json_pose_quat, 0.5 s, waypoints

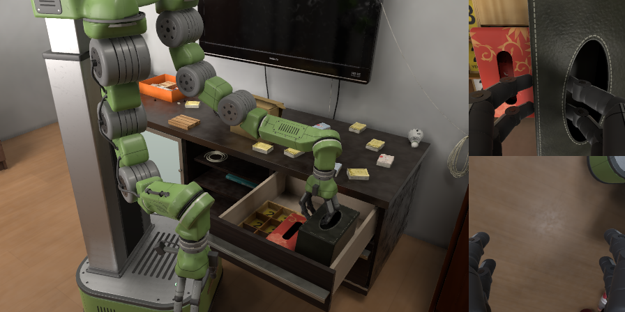R 319 -415 544, 0 0 -100, 0 100 0, 126, tips 18 -74 147, 18 74 147, -18 74 147, -18 -74 147. L 570 30 492, -1 0 -100, 91 -41 -1, 30, tips 19 23 146, 18 -22 146, -18 -22 146, -18 22 146. Base. Camera 564 -1054 1271, -21 86 -47, 97 24 0
{"right": {"position": [0.319, -0.415, 0.544], "rotation": [0.001, 0.000, -1.000, -0.001], "gripper": 0.126, "thumb": [0.018, -0.074, 0.147], "index": [0.018, 0.074, 0.147], "middle": [-0.018, 0.074, 0.147], "ring": [-0.018, -0.074, 0.147]}, "left": {"position": [0.570, 0.030, 0.492], "rotation": [0.002, -0.838, -0.545, 0.002], "gripper": 0.030, "thumb": [0.019, 0.023, 0.146], "index": [0.018, -0.022, 0.146], "middle": [-0.018, -0.022, 0.146], "ring": [-0.018, 0.022, 0.146]}, "base": [0.000, 0.000, 0.000]}

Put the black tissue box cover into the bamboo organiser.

{"left": {"position": [0.568, 0.030, 0.454], "rotation": [-0.001, -0.838, -0.546, 0.000], "gripper": 0.015, "thumb": [0.019, 0.021, 0.145], "index": [0.018, -0.018, 0.145], "middle": [-0.018, -0.018, 0.145], "ring": [-0.018, 0.020, 0.145]}}
